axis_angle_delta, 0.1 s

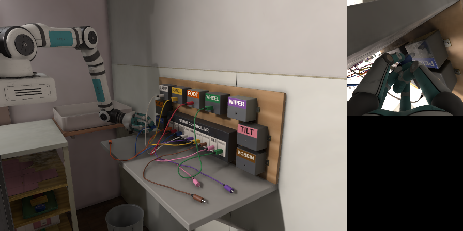R 614 113 55, 67 -71 -22, 23 -9 97, 13, tips 0 -15 149, -20 6 98, 10 13 146, -6 11 146, 9 3 129. Base. Camera 68 -1002 415, 51 83 -24, 85 -53 -2

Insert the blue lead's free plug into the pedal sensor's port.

position: 0.4 0.2 -0.1; rotation: -1.00 0.08 0.00 1.6; gripper: 0.0; thumb: 0.0 0.7 -0.4; index: 0.0 0.0 0.0; middle: 0.0 -0.1 0.0; ring: 0.3 -0.7 -0.4; little: 0.0 0.0 0.0
base: 0.0 0.0 0.0
